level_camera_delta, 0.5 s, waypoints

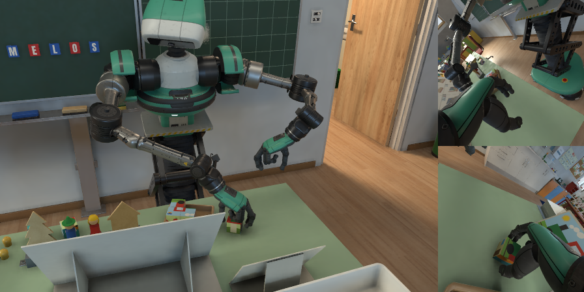R 61 738 935, 1 100 1, 97 -1 -23, 62, tips 15 8 124, 24 85 125, 6 85 125, -10 40 66, -22 39 59. L 189 628 1094, 0 100 1, 100 0 -8, 55, tips 15 -12 124, 24 -82 125, 6 -82 125, -10 -40 66, -22 -39 60. Camera 772, 1 45 89, 100 -1 0

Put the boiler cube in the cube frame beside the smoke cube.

R499493501500499501494t500506500i500497500m500497500r500500500l501500499 L500500500500500500501t500500500i500500500m500500500r500500500l500500499
